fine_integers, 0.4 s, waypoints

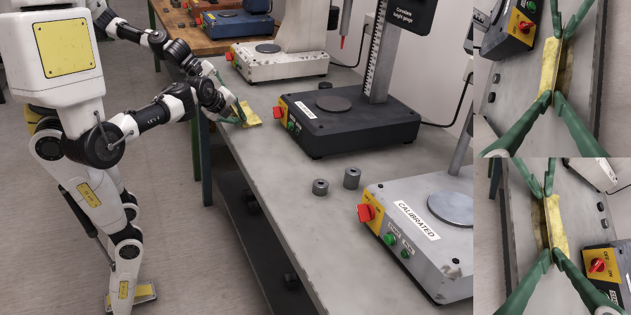R 478 -18 889, 63 40 -66, 72 0 69, 2. L 481 127 888, 63 -41 -66, -72 0 -69, 2. Camera 128 -1146 1499, 24 80 -54, 96 -29 0
47845,-1818,88922,17134,20331,11489,165,48110,12723,88831,-17123,20302,-11546,151

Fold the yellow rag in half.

47997,-1973,89261,17255,20412,11439,1868,48187,12756,89204,-17212,20372,-11435,1547
